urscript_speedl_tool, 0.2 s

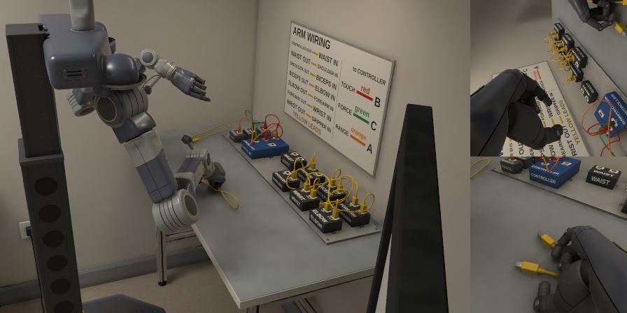R -77 827 1518, -33 84 43, 79 0 61, 24, tips 16 20 107, 16 75 108, 6 43 74, -10 40 66, -21 39 60. L -91 584 1715, 78 53 33, -39 0 92, 20, tips 15 -23 124, 15 -71 126, 6 -44 74, -10 -41 66, -21 -39 60. Base. Camera 1637, 1 43 90, 100 -3 0

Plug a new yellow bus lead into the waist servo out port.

speedl(in_tool([-0.071, -0.012, -0.129, 0.00, 0.00, 0.00]), a=5) # right
rq_move(188) # right
set_thumb([0.000, 0.000, 0.000]) # right
set_index([0.000, 0.000, 0.000]) # right
set_middle([0.000, 0.000, 0.000]) # right
set_ring([0.000, 0.000, 0.000]) # right
set_little([0.000, 0.000, 0.000]) # right
speedl(in_tool([0.000, 0.002, 0.002, 0.00, 0.00, 0.00]), a=5) # left
rq_move(202) # left
set_thumb([0.000, 0.000, 0.000]) # left
set_index([0.000, 0.000, 0.000]) # left
set_middle([0.000, 0.000, 0.000]) # left
set_ring([0.000, 0.000, 0.000]) # left
set_little([0.000, 0.000, 0.000]) # left
set_base([0.000, 0.000, 0.00])
